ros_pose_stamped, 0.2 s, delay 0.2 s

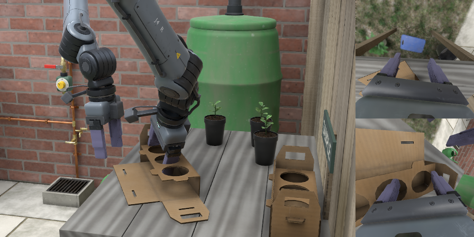R 63 -76 37, -4 49 -87, -7 87 50, 83. L -40 20 36, 8 -4 -100, 63 78 2, 72. Base. Camera -243 -1081 439, 31 91 -28, 94 -33 0
right_pose: {position: {x: 0.0634, y: -0.0764, z: 0.0370}, orientation: {x: 0.037, y: -0.966, z: -0.256, w: 0.011}}
right_gripper: {position: 0.0829}
left_pose: {position: {x: -0.0395, y: 0.0197, z: 0.0362}, orientation: {x: 0.335, y: 0.941, z: -0.007, w: 0.046}}
left_gripper: {position: 0.0721}
base: {forward: 0.0000, left: 0.0000, turn_left: 0.000}

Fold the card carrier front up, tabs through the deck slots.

right_pose: {position: {x: 0.0641, y: -0.0746, z: 0.0300}, orientation: {x: 0.038, y: -0.965, z: -0.260, w: 0.009}}
right_gripper: {position: 0.0837}
left_pose: {position: {x: -0.0378, y: 0.0192, z: 0.0057}, orientation: {x: 0.264, y: 0.964, z: 0.007, w: 0.043}}
base: {forward: 0.0001, left: 0.0000, turn_left: 0.000}
